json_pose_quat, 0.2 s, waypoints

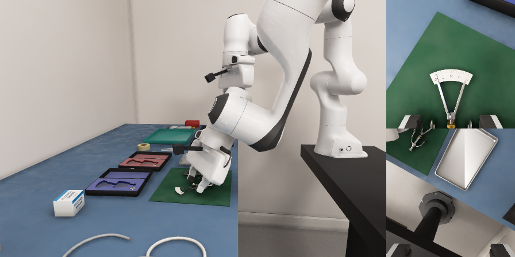R 521 -2 1036, 3 10 -99, 48 -87 -8, 80. L 617 272 823, 43 24 -87, 48 -88 0, 58. Camera 504 964 1124, 16 -97 -20, -99 -16 -2
{"right": {"position": [0.521, -0.002, 1.036], "rotation": [0.047, -0.967, -0.249, -0.028], "gripper": 0.080}, "left": {"position": [0.617, 0.272, 0.823], "rotation": [0.064, -0.936, -0.241, -0.246], "gripper": 0.058}}

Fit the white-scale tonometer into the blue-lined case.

{"right": {"position": [0.520, -0.002, 1.037]}, "left": {"position": [0.617, 0.272, 0.821], "rotation": [0.064, -0.936, -0.242, -0.247]}}
